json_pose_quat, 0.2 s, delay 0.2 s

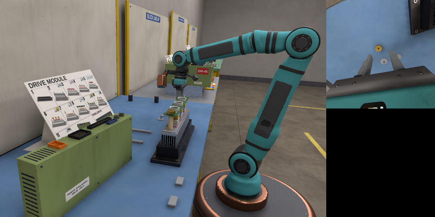R 425 -145 108, 0 1 -100, 17 98 1, 47. Camera 297 1130 433, 16 -95 -28, -98 -18 4
{"arm": {"position": [0.425, -0.145, 0.108], "rotation": [0.000, -0.087, -0.996, -0.006], "gripper": 0.047}}

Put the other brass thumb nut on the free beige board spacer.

{"arm": {"position": [0.426, -0.158, 0.055], "rotation": [0.000, -0.053, -0.999, -0.002]}}
